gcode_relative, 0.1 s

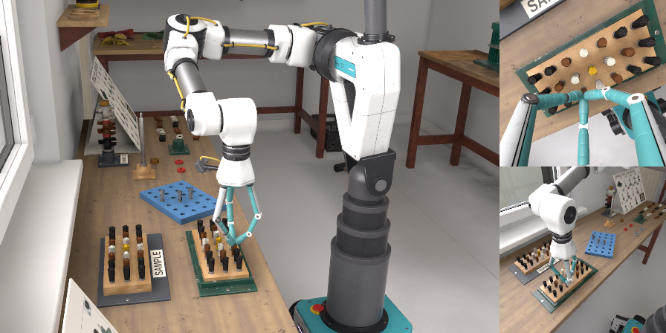R 397 131 68, 1 0 -100, -87 -49 -1, 1, tips 0 -6 198, 7 5 196, -5 5 196. Base. Camera 690 1234 700, -26 -89 -37, -96 27 2

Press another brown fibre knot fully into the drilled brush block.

G91 G1 X0.6 Y0.3 Z10.7 A0.0 B0.0 C0.0 S0.9
